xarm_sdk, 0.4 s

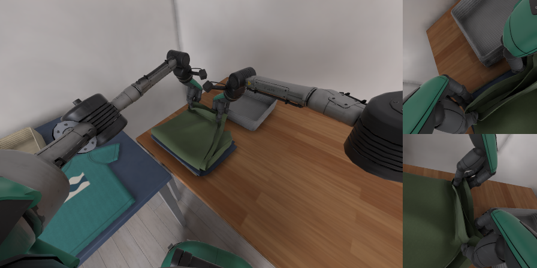R 606 113 852, -23 2 -97, 82 54 -19, 4, tips 18 41 123, 21 63 126, 4 57 124, -13 58 122, -28 59 109. L 662 246 858, -29 14 -95, -89 33 32, 6, tips 15 -38 123, 21 -59 125, 4 -59 125, -12 -57 122, -28 -59 110. Base. Head 17 40. Camera 142 25 1278, 63 23 -74, 29 -96 -4
right.set_servo_cartesian([606.0, 112.7, 852.1, -169.2, -8.2, 122.1])
right.set_gripper_position(33)
right.move_thumb(17.8, 40.9, 122.9)
right.move_index(21.2, 62.7, 125.8)
right.move_middle(4.0, 56.6, 124.1)
right.move_ring(-12.7, 57.9, 121.8)
right.move_little(-27.5, 59.4, 109.2)
left.set_servo_cartesian([661.6, 245.6, 858.1, 161.5, 1.5, -110.7])
left.set_gripper_position(50)
left.move_thumb(15.2, -38.4, 123.5)
left.move_index(21.0, -59.0, 125.4)
left.move_middle(3.7, -58.9, 125.4)
left.move_ring(-12.5, -57.4, 121.9)
left.move_little(-28.0, -58.9, 109.6)
base.move(0.0, 0.0, 0.0)
head.move(17.2, 40.1)

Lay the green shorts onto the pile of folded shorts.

right.set_servo_cartesian([606.6, 111.4, 852.0, -169.2, -8.2, 122.1])
right.set_gripper_position(234)
right.move_thumb(14.3, 26.0, 124.3)
right.move_index(21.0, 66.6, 125.2)
right.move_middle(4.0, 67.3, 125.1)
right.move_ring(-12.7, 67.6, 121.8)
right.move_little(-27.6, 69.2, 109.3)
left.set_servo_cartesian([665.0, 244.7, 858.0, 161.5, 1.5, -110.8])
left.set_gripper_position(260)
left.move_thumb(15.5, -22.1, 124.6)
left.move_index(21.0, -65.2, 125.5)
left.move_middle(3.7, -65.9, 125.4)
left.move_ring(-12.5, -65.9, 121.8)
left.move_little(-27.0, -68.0, 109.6)
